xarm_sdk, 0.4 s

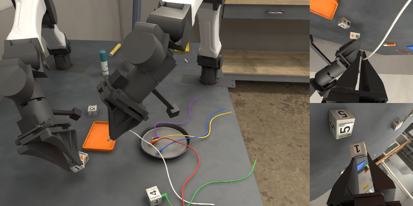R 584 23 54, 49 58 -65, -37 81 46, 24. L 539 110 115, 42 -62 -66, 84 54 2, 5. Camera 897 274 464, -80 -17 -57, -21 98 -1
right.set_servo_cartesian([583.8, 23.2, 54.3, 145.0, 37.5, -178.9])
right.set_gripper_position(270)
left.set_servo_cartesian([539.1, 109.6, 115.2, 178.3, 48.4, 121.7])
left.set_gripper_position(62)

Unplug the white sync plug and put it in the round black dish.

right.set_servo_cartesian([585.1, 30.7, 50.2, 149.4, 39.8, -178.4])
right.set_gripper_position(157)
left.set_servo_cartesian([523.4, 125.6, 109.1, 179.4, 45.0, 118.4])
left.set_gripper_position(0)
